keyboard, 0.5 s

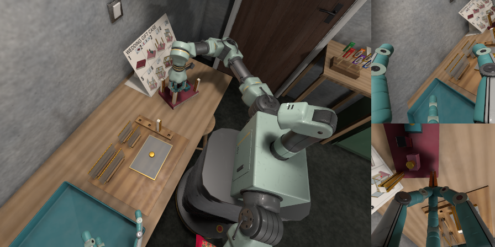R 47 766 642, 0 100 0, 16 0 -99, 1, tips 0 -10 147, 7 4 148, -7 4 148. L -131 606 -4, -49 7 87, 87 10 48, 142, tips 0 82 147, 71 -41 147, -71 -41 147. Camera 928, 11 86 49, 99 -13 0

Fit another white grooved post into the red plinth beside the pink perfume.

R> f16 s1 x1 thumb 0 5 -2 index -6 -3 -3 middle 5 -3 -3
